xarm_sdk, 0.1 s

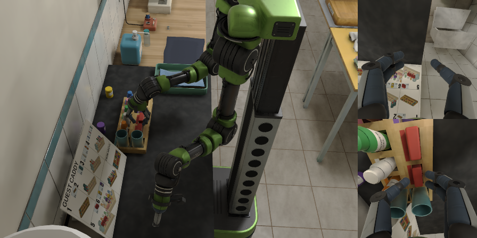R 465 24 89, -2 3 -100, -100 2 2, 31, tips 0 -25 146, 12 24 147, -12 23 147. L 327 564 187, 18 -1 -98, 1 100 0, 55, tips 0 37 145, 12 -35 147, -12 -35 147. Base. Camera 234 1195 1416, 2 -67 -74, -100 -5 2
right.set_servo_cartesian([464.8, 24.0, 88.6, 178.8, 1.9, -91.4])
right.set_gripper_position(209)
right.move_thumb(0.0, -24.6, 145.7)
right.move_index(11.5, 23.8, 147.2)
right.move_middle(-11.5, 23.3, 147.0)
left.set_servo_cartesian([326.5, 564.1, 187.0, -179.7, 10.4, 179.5])
left.set_gripper_position(371)
left.move_thumb(0.0, 36.7, 145.4)
left.move_index(11.5, -35.5, 146.6)
left.move_middle(-11.5, -35.4, 146.6)
base.move(0.0, 0.0, 0.0)

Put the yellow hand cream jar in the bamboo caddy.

right.set_servo_cartesian([463.2, 6.5, 113.0, 179.4, 2.2, -95.9])
right.set_gripper_position(233)
right.move_thumb(0.0, -25.7, 145.6)
right.move_index(11.5, 25.0, 147.2)
right.move_middle(-11.5, 26.3, 147.0)
left.set_servo_cartesian([326.5, 563.9, 187.1, -179.7, 10.4, 179.4])
left.set_gripper_position(375)
left.move_thumb(0.0, 36.5, 145.4)
left.move_index(11.5, -35.6, 146.6)
left.move_middle(-11.5, -34.9, 146.7)
base.move(0.1, 0.1, 0.0)
